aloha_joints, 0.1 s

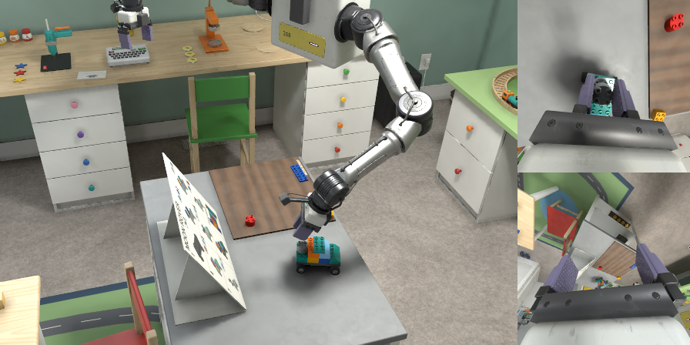R joints 95 60 -80 99 97 -97 117, 526 -347 437, 6 10 -99, -97 -22 -8, 94. L joints 61 59 -82 73 99 -50 -44, 579 439 127, 27 -32 -91, -76 -65 1, 30. Torso joints 489. Base. Camera 1530 1174 1206, -58 -55 -59, -69 72 1
[1.065, 1.034, -1.438, 1.274, 1.734, -0.875, -0.773, 0.32, 1.654, 1.044, -1.396, 1.727, 1.689, -1.698, 2.048, 1.00, 0.489, 0.000, 0.000, 0.000]

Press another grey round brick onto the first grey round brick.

[1.055, 1.027, -1.437, 1.261, 1.734, -0.866, -0.782, 0.00, 1.654, 1.044, -1.396, 1.727, 1.690, -1.698, 2.048, 1.00, 0.489, 0.000, 0.000, 0.000]
